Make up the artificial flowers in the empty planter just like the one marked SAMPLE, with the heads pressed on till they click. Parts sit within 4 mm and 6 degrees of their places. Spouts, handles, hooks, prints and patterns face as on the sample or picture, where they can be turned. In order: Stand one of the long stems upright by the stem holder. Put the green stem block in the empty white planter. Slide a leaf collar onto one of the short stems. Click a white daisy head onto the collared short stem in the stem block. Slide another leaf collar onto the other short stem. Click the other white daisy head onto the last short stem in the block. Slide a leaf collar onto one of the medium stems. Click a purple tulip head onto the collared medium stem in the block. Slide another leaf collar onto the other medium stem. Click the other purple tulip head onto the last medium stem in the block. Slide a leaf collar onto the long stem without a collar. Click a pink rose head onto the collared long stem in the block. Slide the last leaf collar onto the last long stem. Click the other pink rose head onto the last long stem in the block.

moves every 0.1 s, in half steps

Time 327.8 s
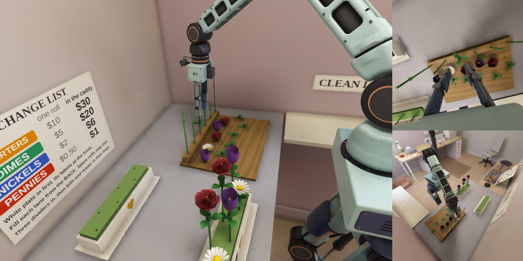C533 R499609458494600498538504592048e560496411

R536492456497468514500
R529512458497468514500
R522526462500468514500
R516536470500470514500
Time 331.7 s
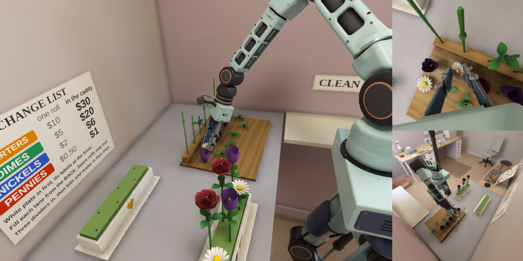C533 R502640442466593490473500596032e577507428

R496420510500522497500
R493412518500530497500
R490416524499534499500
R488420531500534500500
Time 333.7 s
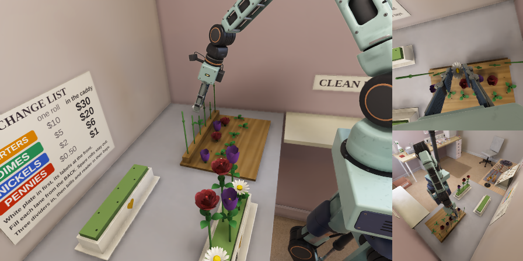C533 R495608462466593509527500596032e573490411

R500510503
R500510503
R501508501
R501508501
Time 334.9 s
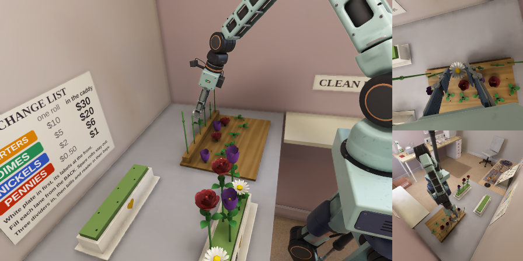C533 R496614462466593509527500596044e572493413

R501510499
R501512499
R501512499
R500512497
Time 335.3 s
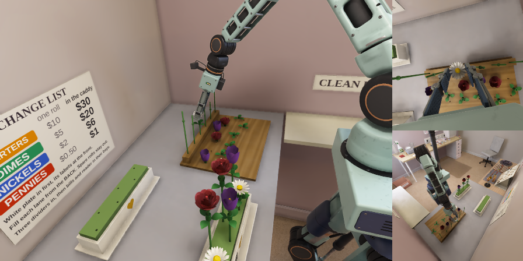C533 R496617462465593509527500596045e571493414

R500512497
R500512497
R500514497
hold
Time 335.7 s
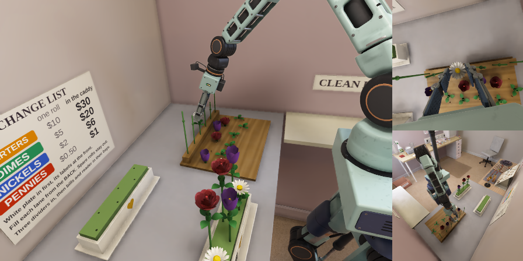C533 R496617462465593510527500596045e571494414

hold
R500490500
R500466500500500500500
R496440501
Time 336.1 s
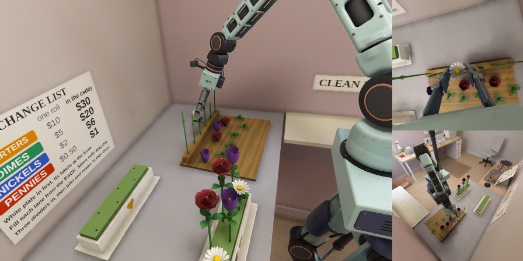C533 R496612462465593510527500596045e572492413

R493430496e519472476
R472428477500498500500
R448430458500496500500
R433438440500496500500
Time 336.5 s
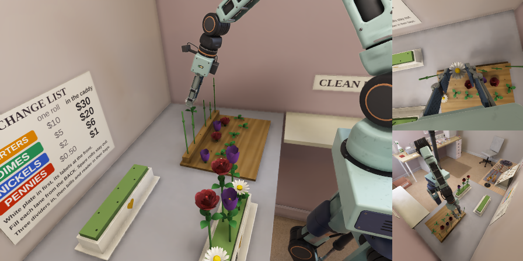C533 R488597456465593510525499597045e573486406

R429452433500496500500
R426460427500496500500
R429468424499496501500
R429472419499494501500
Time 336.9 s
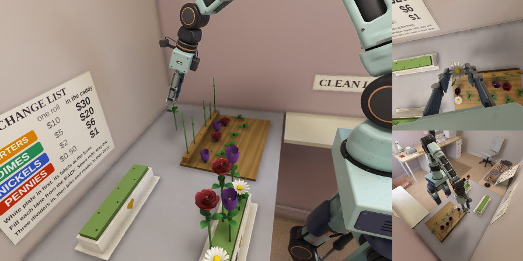C533 R472589440464593508522500597045e566483397

R430476417499494501500
R433478415500494500500
R434482410500494500500
R439484409499494501500
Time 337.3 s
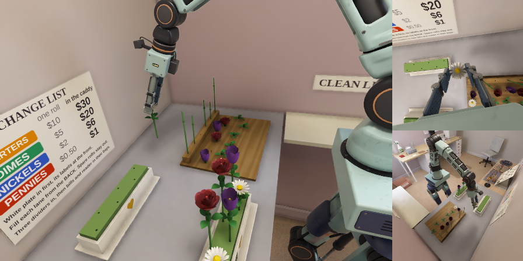C533 R457584422464593507518500598045e558483390

R443488410499494501500
R443488405500494503500
R444492403
R449494402500496500500
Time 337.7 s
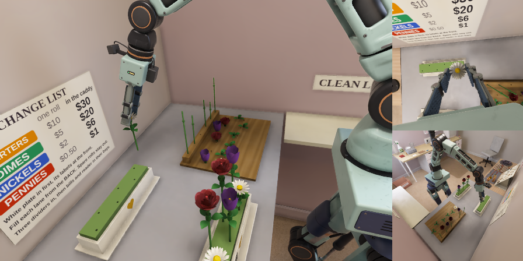C533 R444582401463593506515500599045e551484383

R453496401500494500500
R456500401499494501500
R459500398499494501500
R461506398499494501500
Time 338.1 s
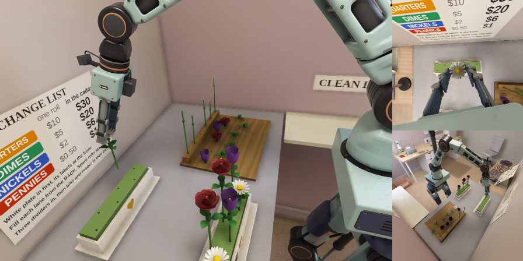C533 R435582379463593504510500599045e544487375

R463510396499494501500
R467514395e468520464
R471522396501496501500
R478534401501496501500
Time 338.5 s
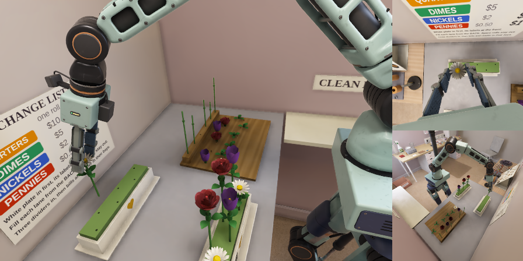C533 R427586357463593503507500600045e536491366

R482544411499496501500
R489554440
R495558469499498501500
R500546489
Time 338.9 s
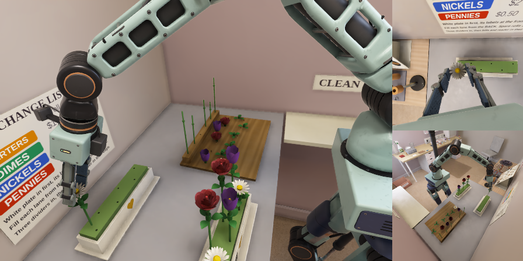C533 R425598345462593502505500600045e531497360

R501530499
R501514501
hold
R500500500501500499500
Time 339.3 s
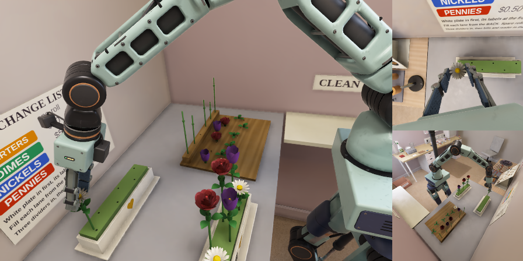C533 R425601345462593501505501600045e530498360

hold
R500500500
hold
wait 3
R500502503
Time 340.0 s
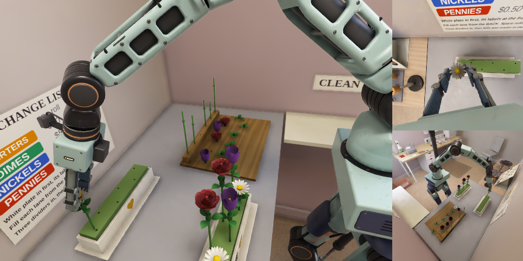C533 R425601345463593502505500600045e529498359

R500504506
R501506507499500499500
R500506506
R499506504
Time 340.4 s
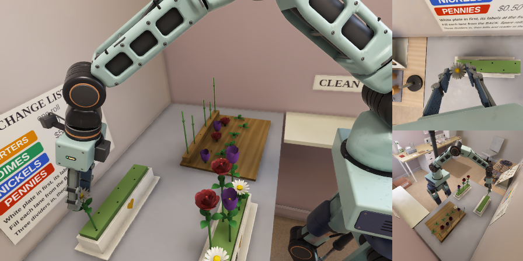C533 R425602347463593501505501600045e529499360

R499506501
R500508500
R500510500
R500510500
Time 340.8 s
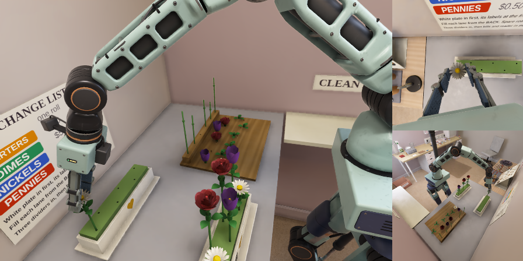C533 R425603347463593501505501600045e528499360

R501510501501500499500
R501512501
R500516500
R500518500
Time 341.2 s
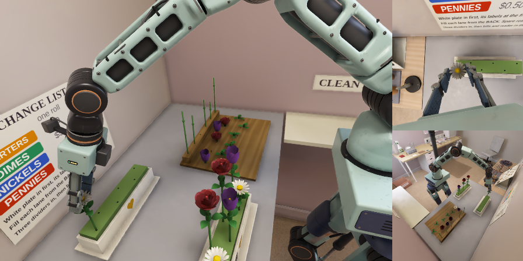C533 R425605347463593502505500600045e528500360

R501520499
R501522499
R501524499
R501526499
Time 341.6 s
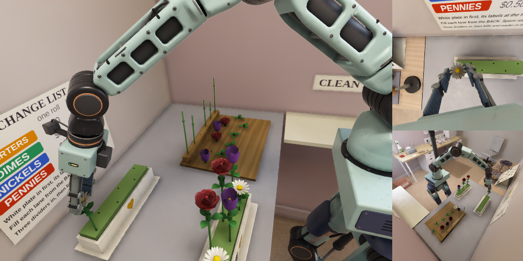C533 R425606347463593502505500600045e527500360

R503528500
R503528500
R503528500
R501528499
